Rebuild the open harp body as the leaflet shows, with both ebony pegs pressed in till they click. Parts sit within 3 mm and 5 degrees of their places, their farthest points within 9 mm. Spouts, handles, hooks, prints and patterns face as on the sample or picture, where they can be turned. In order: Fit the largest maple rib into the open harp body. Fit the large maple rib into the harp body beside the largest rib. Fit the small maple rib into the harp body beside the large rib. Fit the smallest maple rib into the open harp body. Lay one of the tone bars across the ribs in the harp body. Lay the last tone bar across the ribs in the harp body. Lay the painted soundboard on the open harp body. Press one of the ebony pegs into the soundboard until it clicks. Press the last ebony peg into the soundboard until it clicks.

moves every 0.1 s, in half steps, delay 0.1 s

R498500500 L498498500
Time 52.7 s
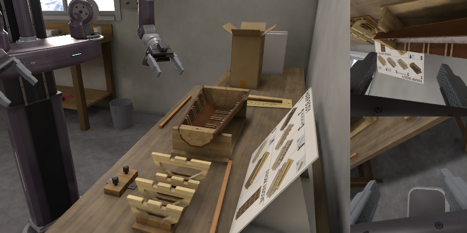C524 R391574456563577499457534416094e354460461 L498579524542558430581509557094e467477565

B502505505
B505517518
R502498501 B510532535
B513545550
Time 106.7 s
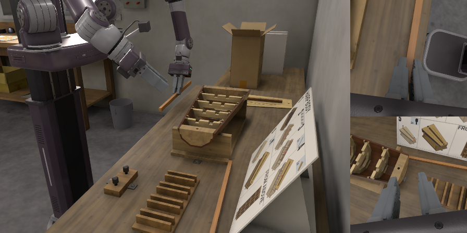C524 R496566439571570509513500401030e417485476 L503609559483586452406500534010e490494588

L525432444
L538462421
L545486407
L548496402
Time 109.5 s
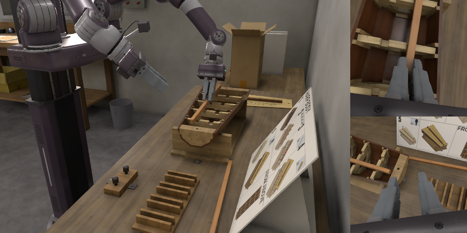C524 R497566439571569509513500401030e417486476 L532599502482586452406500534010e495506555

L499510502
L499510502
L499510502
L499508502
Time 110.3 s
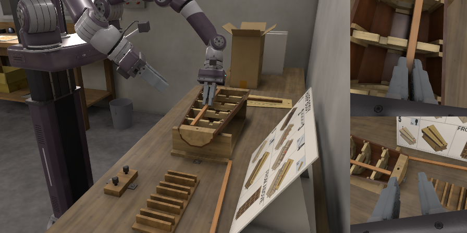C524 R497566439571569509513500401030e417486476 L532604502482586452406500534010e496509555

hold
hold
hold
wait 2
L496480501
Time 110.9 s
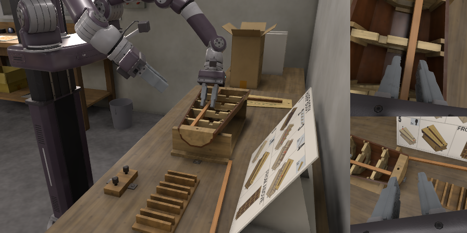C524 R497566439571569509513500401030e417486476 L532605502482586452406500534026e496510555

L498460500500500500506
L499448502
L499446502500500500511
L499454502
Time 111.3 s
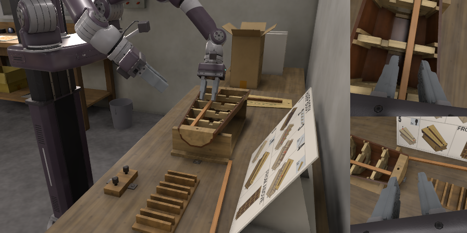C524 R497566439571569509513500401030e417486476 L532597502483586452406500534040e495505556

L498466500
L498482500
L499492502
hold
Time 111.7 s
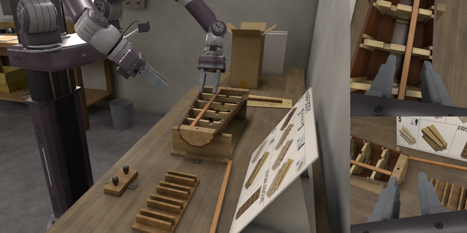C524 R497566439571569509513500401030e417486476 L532592502483586452406500534040e494500556

hold
hold
B503502494
B507505482
B512509468
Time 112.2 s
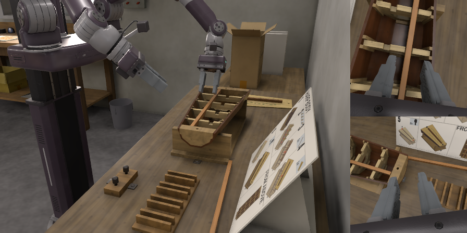C524 R496566438572569508511500401030e417486476 L532591501482586453406500535040e494500556

B517512457
B523515446
B527517437
B529518429
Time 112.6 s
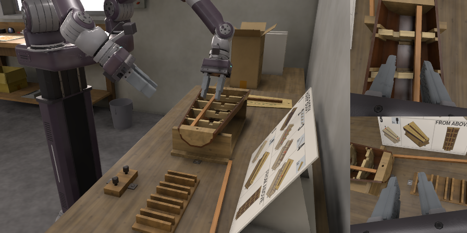C524 R489566427572569498498500400030e416486475 L533591484476586455412500548040e502500545

B531519424
B533520421
B533521421
B532520422
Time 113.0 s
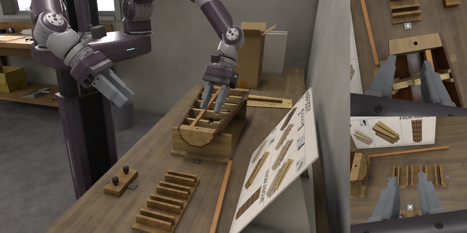C524 R474566411570569482476500403030e413486474 L529591457466586462425500566040e513500524

B530519427
B528517433
B524516441
B520513451
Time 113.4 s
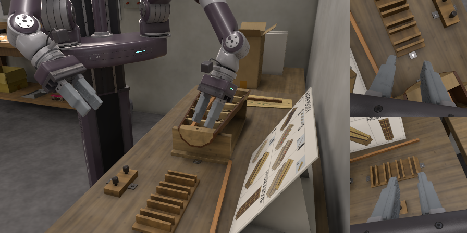C524 R457566399565569468456500410030e411486474 L521592433459586470440500580040e518500501

B515510462
B510507475
B505504488
hold
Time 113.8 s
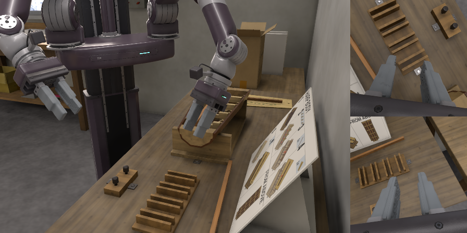C524 R448566395561569462448500415030e409486474 L515592422456586474448500586040e519499489

hold
hold
hold
hold
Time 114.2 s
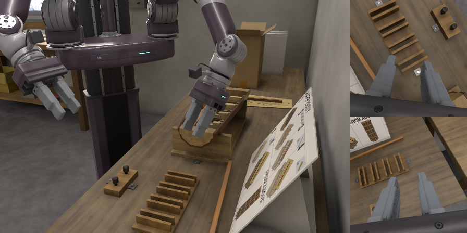C524 R448566395561569462448500415030e409486474 L515591422456586474448500586040e520499488

R505500513508504500500 L507510494500492500500
R510500524518510498500 L515520484498482500500
R515498535526514498500 L521532476498472500500
R516498541530518497500 L526538471496466501500
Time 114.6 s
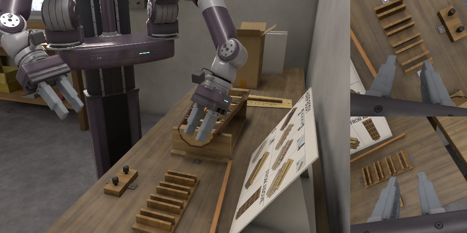C524 R449566398560572465444507418030e410484474 L517595419459586470441500581040e520502487

R519500543532518496500 L527542469497464503500
R519502543532518496500 L529542468497464503500
R519502543532518496500 L529544468498464500500
R519500545534518498500 L529542468498464500500
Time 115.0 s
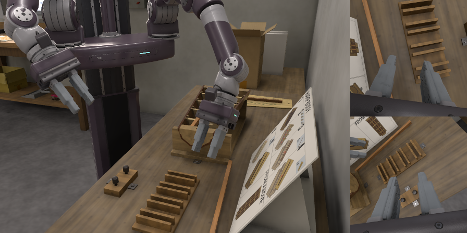C524 R453567407558578474434526430030e412479476 L523604413466585460423499564040e522510486

R520500547534518498500 L529542468496464501500
R520500549533518498500 L529542468496464499500
R528500563528520503500 L526538471496466499500
R536500578521522511500 L523532476496470501500
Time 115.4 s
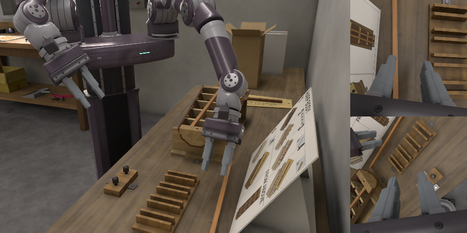C524 R457567416556582485425541448030e414475476 L529613406477584451409500542040e522520484

R541500591509520520500 L518524483496476501500
R544500596496518526500 L514516488498484500500
R541500593485516524500 L507508494498492499500
R539500581476514518500 L503502497498496499500
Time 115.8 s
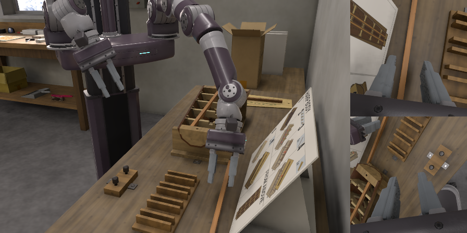C524 R466567434540590480413530461030e419467487 L532618402484583447404499529040e521527483

R532498564470510512500
R527498551467506506500e528482532
R523498544464504505500e525500533
R519496543464506505500 L499496502
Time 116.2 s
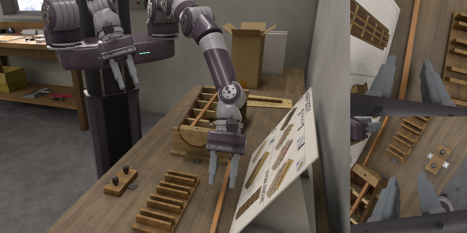C524 R473567447531585457408514462030e426460496 L533619401485583446404500527040e521528483

R519494543466504504500
R518494539470504503500
R515496529476502502500
R511498520482502502500
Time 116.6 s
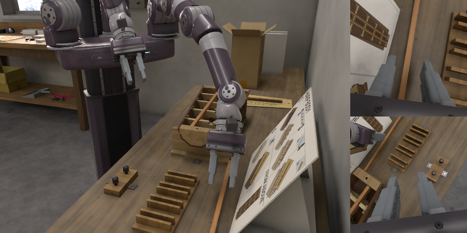C524 R477566455527573437407503463030e432461503 L533618401485583446404500527040e521528483

R505498511
hold
hold
hold
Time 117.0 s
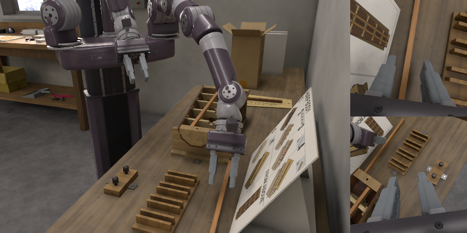C524 R478566457526570433407500464030e436463505 L533618401485583446404500528040e521528483

hold
hold
hold
L496498501
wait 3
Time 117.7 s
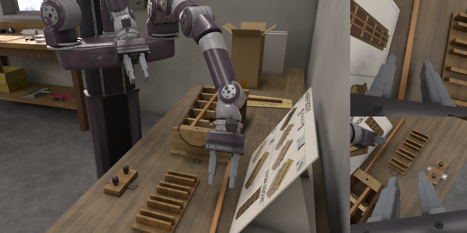C524 R478566457526570433407500464030e436462505 L532618401485583446404500528040e521528483

L501516504502500500495
Re519492493 L501534504502500500492e500520498
L499544504
L500542502
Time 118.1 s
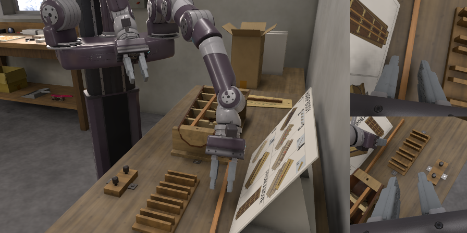C524 R478566457526570433407500464030e437462504 L533623402485583447404500527032e521531482

L500538502
L499526502
L497514503
R499498502
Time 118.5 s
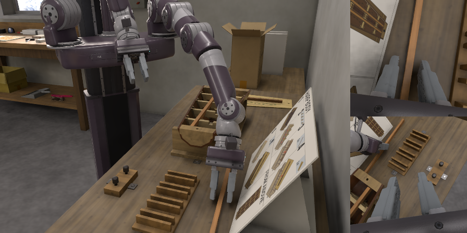C524 R478566457526570433407500464030e438461504 L533631402485584447404500528032e521540483

hold
L500496500500502500468
hold
hold
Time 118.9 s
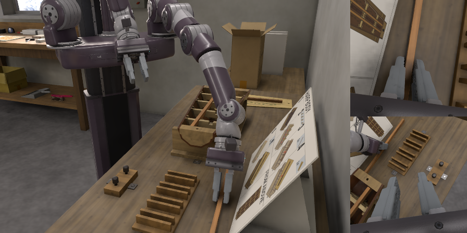C524 R478566457526570433407500464030e438461504 L533631401484584447404500528010e521541484

L499498502
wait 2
L499470502
L499440502
L499410502
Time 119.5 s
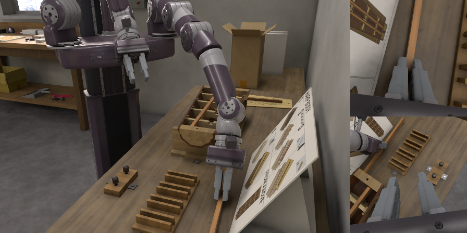C524 R478566457526570433407500464030e438461504 L533627401484583447404500528010e521539483

L497398503500500500500
L497388505
L499390511
L502404533
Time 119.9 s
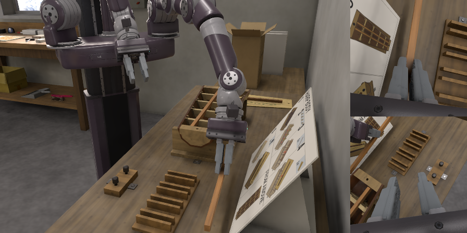C524 R478566457526570433407500464030e438461504 L533607402485583446404501528010e522517482

L505428561
L507458587
L509482603502504501500
L511496611
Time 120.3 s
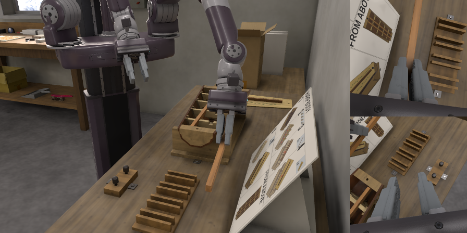C524 R478566457526570433407500464030e438461504 L534594415485583446404500528010e523497488

L509498611
L509500611500502500500
L509500611
L509500613502504500500
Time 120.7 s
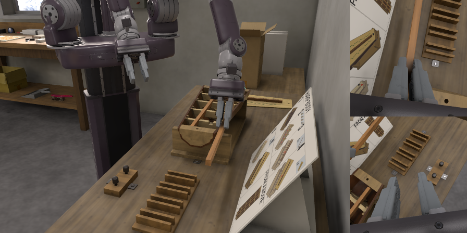C524 R478566457526570433407500464030e438461504 L537594438483583447405500530010e526489499

L509498613
L509498611
L509500611502502500500
L509500611502504500500
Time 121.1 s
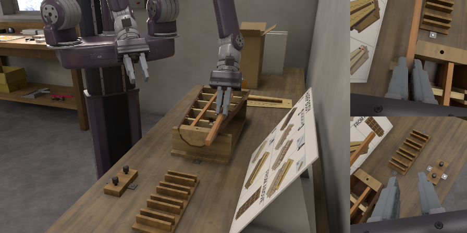C524 R478566457526570433407500464030e438461504 L539594461483583447405500531010e529483511

L509500611
L511500611
L510500609502502501500
L508502599
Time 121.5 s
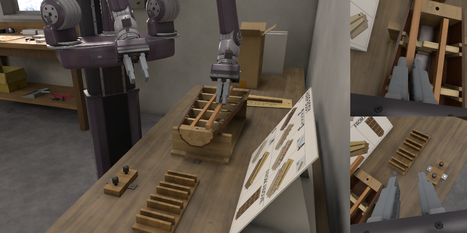C524 R478566457526570433407500464030e438461504 L541594483482583448406500533010e534481524

L504508583502502500500
L503518553
L500526525
L498518509
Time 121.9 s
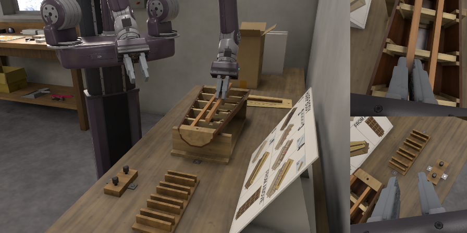C524 R478566457526570433407500464030e438461504 L543597497481584448406500534010e538481534

L497506503500500500500
hold
hold
hold
hold
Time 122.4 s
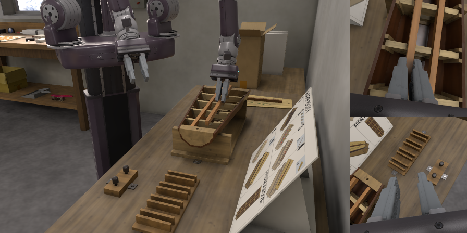C524 R478566457526570433407500464030e438461504 L542599498481584449406499534010e539483534

L498500500
L498504500
L498508500
L498510500
L498510500
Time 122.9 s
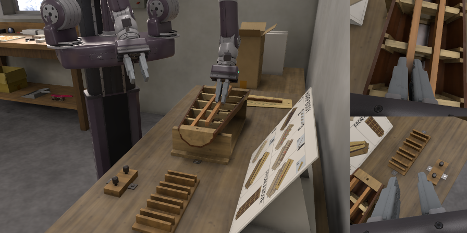C524 R478566457526570433407500464030e438461504 L542600498481584449406499534010e540484534

L498508500
L496508501
L496510501
L498510500
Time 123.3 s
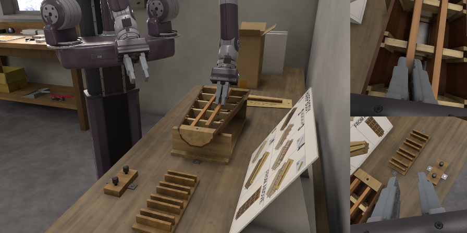C524 R478566457526570433407500464030e438461504 L543602498481584449406499534010e541486534

L500508500
L498506500500500500516
hold
hold
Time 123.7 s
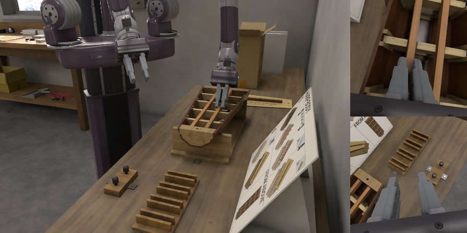C524 R478566457526570433407500464030e438461504 L542605498480584449406499534010e542488533

hold
hold
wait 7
L498472500
L499450504500498500503
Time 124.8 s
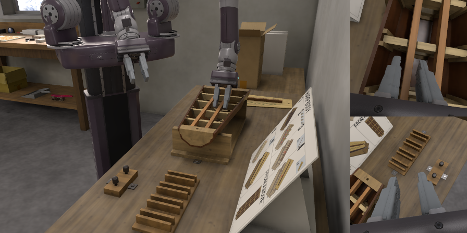C524 R478566457526570433407500464030e438461504 L542605498480584449406499534026e542489533

L508450525500488498500
L518468549498476499504
L526484566498468499500
L530494573498466500506
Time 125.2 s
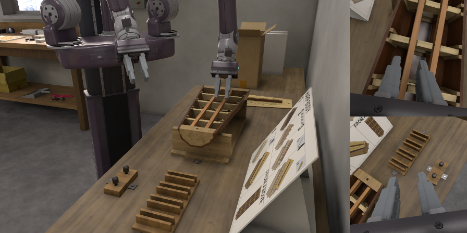C524 R478566457526570433407500464030e438461504 L545596503486583447403500526026e539481539

L533498574498464500500
L533498574500462498500
L533498574500462498500
L531498575500464498505
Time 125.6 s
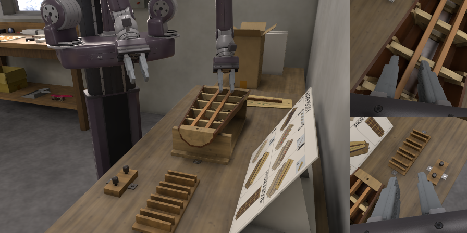C524 R478566457526570433407500464030e438461504 L552595518500582443400501500032e538480552

L531498575500462498500
L531498577500462500500
L531498577500462500500
L533498576500464498504
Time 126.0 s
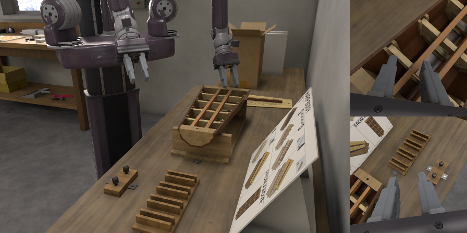C524 R478566457526570433407500464030e438461504 L558595533516582444403501474037e537480564

L531498577498464499500
L532498579498462499500
L532498579500462498500
L532500579500462498504
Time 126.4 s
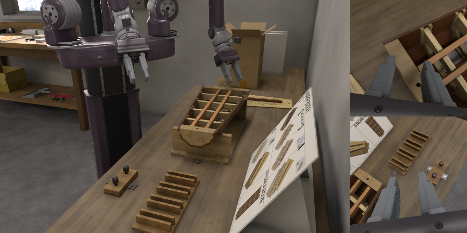C524 R478566457526570433407500464030e438461504 L565595549531580449414501450041e535481574

L532506579500462498500
L532516579500462500500
L532530579500462500500
L532544579500462498500
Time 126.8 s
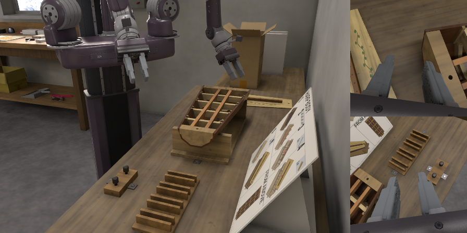C524 R478566457526570433407500464030e438461504 L572597565544579458430501429045e533483582

L530554579500462498500
L528558580500462498500
L526556574500464498500
L523550567500468500500
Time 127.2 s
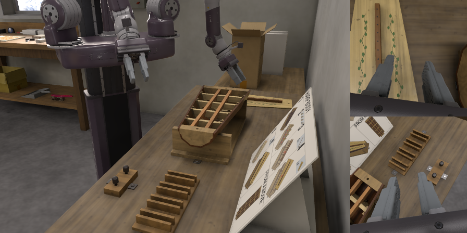C524 R478566457526570433407500463030e438461504 L578607582554579470451500413045e535495590

L517540551500476500500
L513528538502482500500
L507514521502488500500
L501504506
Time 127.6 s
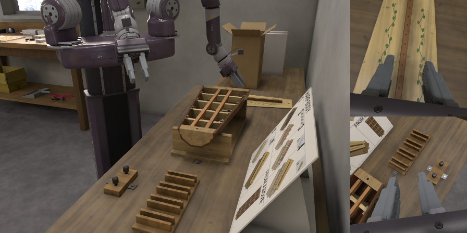C524 R478566457526570433407500464030e438461504 L583616593559578479467499406045e536504594

hold
hold
hold
hold
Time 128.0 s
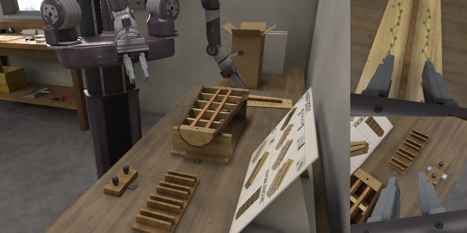C524 R478566457526570433407500464030e438461504 L583617594559578481470500405045e536505594

hold
L500498498
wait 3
L500516498
L500536498
L498546499
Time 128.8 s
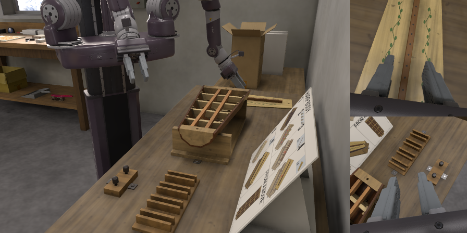C524 R478566457526570433407500464030e438461504 L583619594559578481469499405045e536506594

L498544499
L498536499500500498500
L498528499
L496514499
